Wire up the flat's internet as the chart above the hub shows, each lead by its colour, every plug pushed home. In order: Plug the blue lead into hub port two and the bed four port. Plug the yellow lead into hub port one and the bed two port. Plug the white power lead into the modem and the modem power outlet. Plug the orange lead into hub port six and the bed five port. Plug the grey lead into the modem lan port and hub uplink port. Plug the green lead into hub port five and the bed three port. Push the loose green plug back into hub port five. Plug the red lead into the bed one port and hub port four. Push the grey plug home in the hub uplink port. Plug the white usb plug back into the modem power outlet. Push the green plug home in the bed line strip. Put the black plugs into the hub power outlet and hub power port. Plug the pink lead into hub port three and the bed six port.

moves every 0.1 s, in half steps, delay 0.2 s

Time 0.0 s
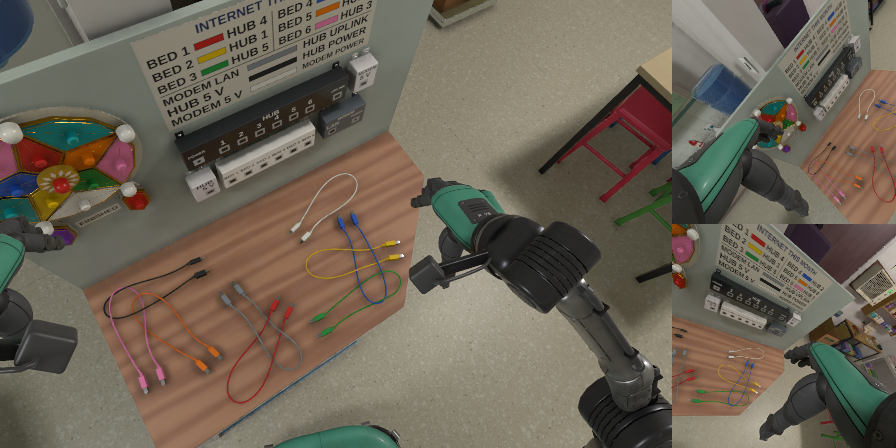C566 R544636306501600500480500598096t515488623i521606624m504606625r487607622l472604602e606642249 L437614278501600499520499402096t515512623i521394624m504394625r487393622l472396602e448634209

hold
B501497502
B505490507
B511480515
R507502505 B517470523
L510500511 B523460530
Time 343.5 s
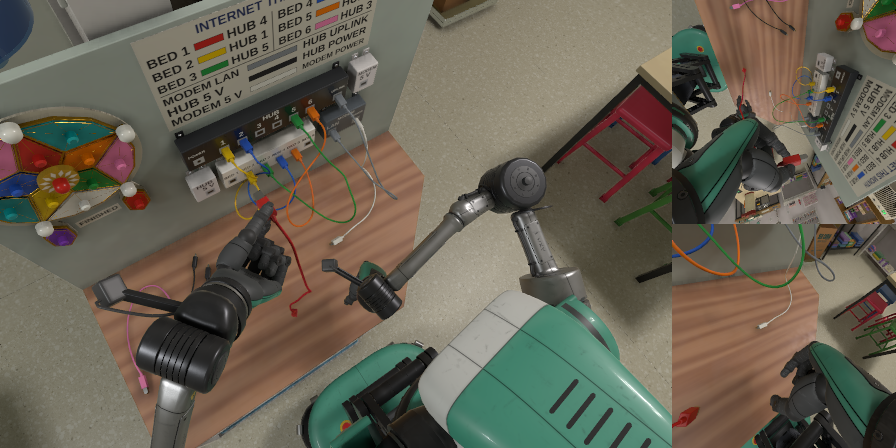C566 R527740310473595488537522590017t515524625i515570626m507543574r490540566l479539560e590673345 L487634311536500593500400500002t516466624i516443625m507455563r490457555l478458551e464669211

R446522466537472519500e432514454 Le500500500
R448516476531476518500e449538473
R452512487522482513500e463550485
R457508494513490508500e476538491
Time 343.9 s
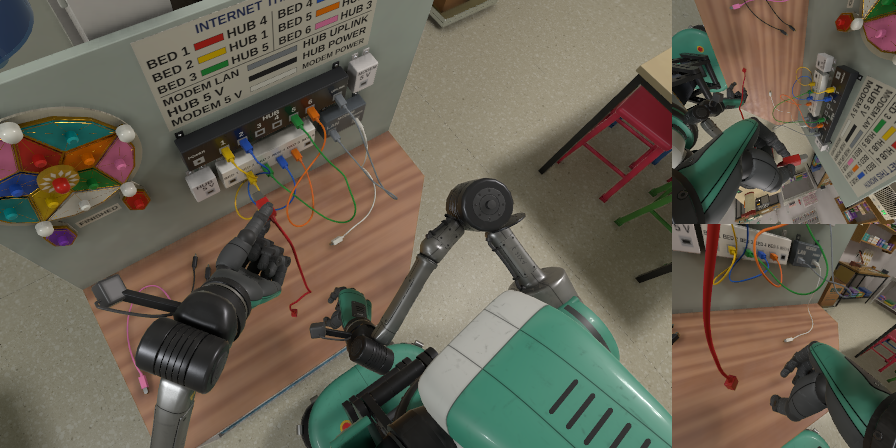C566 R515745302461592509516497599017t515524625i515570626m507543574r490540566l479539560e575675335 L487634310536500593500400500002t516466624i516443625m507455563r490457555l478458551e464669210

R474504500e487524494
R492500499502498502500e498510502 Lt503488496
Re500502500
hold
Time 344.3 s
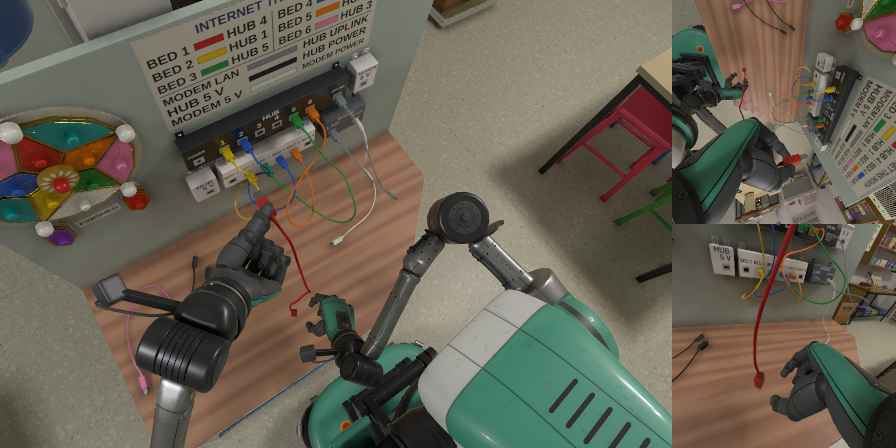C566 R507746301456589514510489599017t515524625i515570626m507543574r490540566l479539560e572681334 L487634311536500593500400500002t516466624i516443625m507455563r490457555l478458551e464669211

hold
R500500500
hold
R498500500
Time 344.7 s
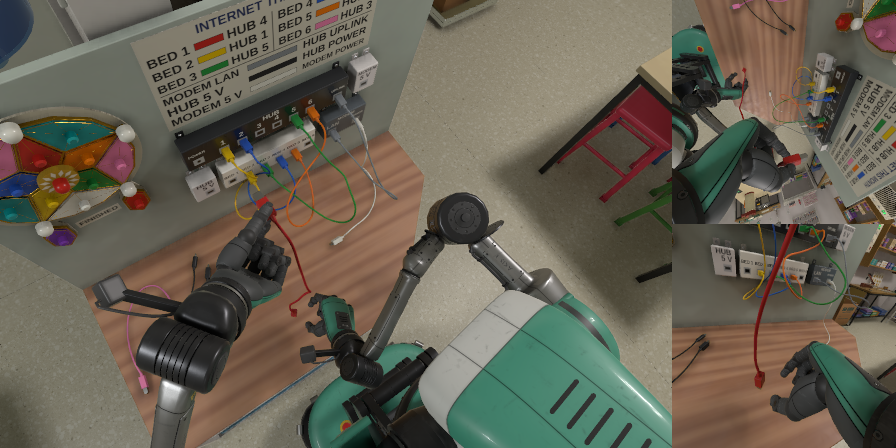C566 R507746301456589514509489599017t515524625i515570626m507543574r490540566l479539560e572681334 L487634311536500593500400500002t517466624i516443625m507455563r490457555l478458551e464669210

R486502502496500501500e499522504
R474504502494500501500e500540510
R470504504492500499500e499544508
R470504502494500499500e496540503
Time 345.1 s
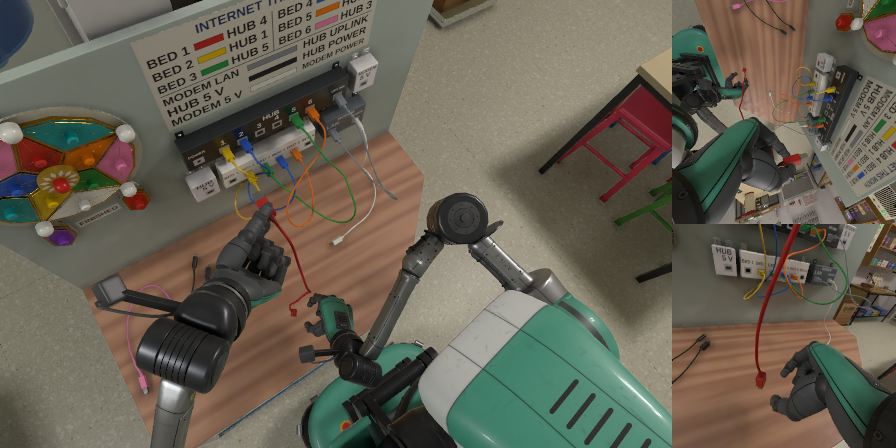C566 R505747301456589513509490599017t515524625i515570626m507543574r490540566l479539560e572685335 L487634310536500593500400500002t517466624i516443625m507455563r490457555l478458551e464669211

R474502502496500501500e496534501
R480502501t500504500i500496500e496526499
R488500502t500506500i500494500
Rt500506500i500494500
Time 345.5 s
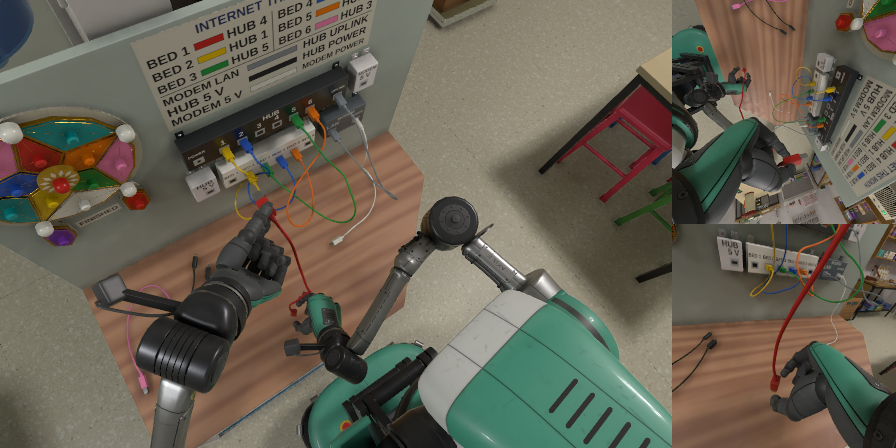C566 R499747302456589509509494599017t515524625i515569626m507543574r490540566l479539560e571692335 L487634311536500593500400500002t517466624i516443625m507455563r490457555l478458551e464669211

Rt500506500i500494500
Rt500505500i501494500
Rt500505500i501494500
Rt500501500i500497500
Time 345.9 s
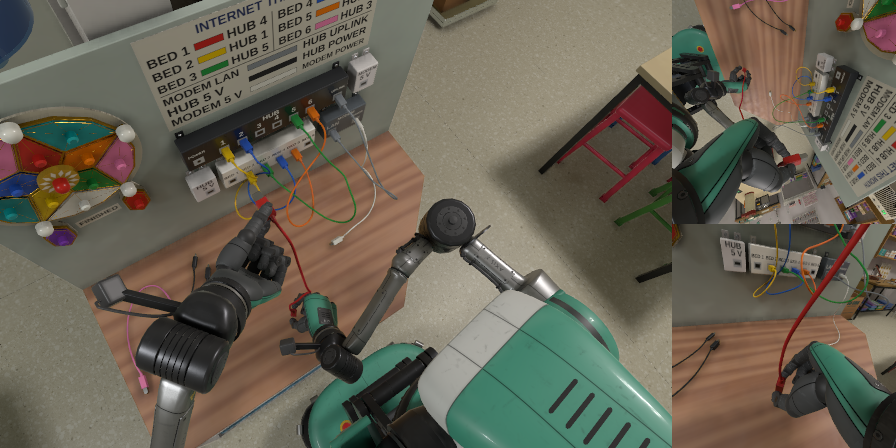C566 R498747302456589509509494599006t515531625i515562626m507543574r490540566l479539560e571692335 L487634311536500593500400500002t517466624i516443625m507455563r490457555l478458551e464669211

Rt501512496i502488496m500500499r500500499l500500499
Rt502523491i504478490m500500497r500500497l500500497
Rt504530486i506471485l501500497
Ri505472486m500500497r500500497
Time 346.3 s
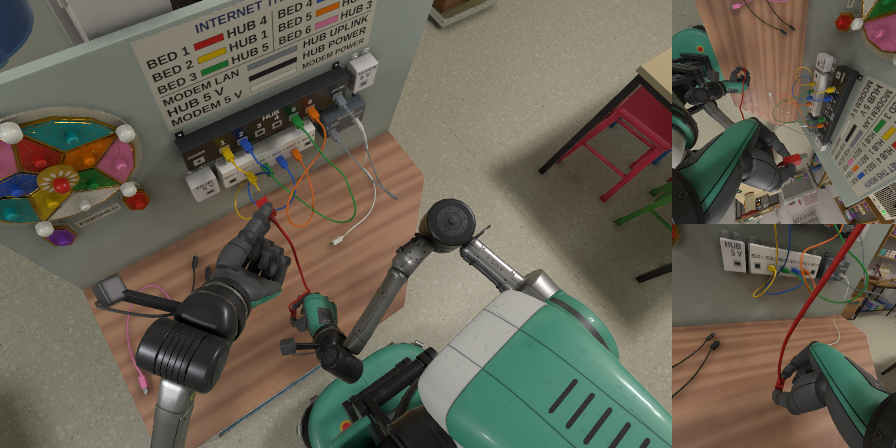C566 R498747302456589509509494599003t515533625i516559626m506543574r490540565l479539559e571692335 L487634311536500593500400500002t517466624i516443625m507455563r490457555l478458551e464669211

Rt504529487m500500497r500500497l501501497 Lt501488496
Rm500500497
Ri505472486m500500497r500500497l500500498
Rm500500497r500500497l500500498
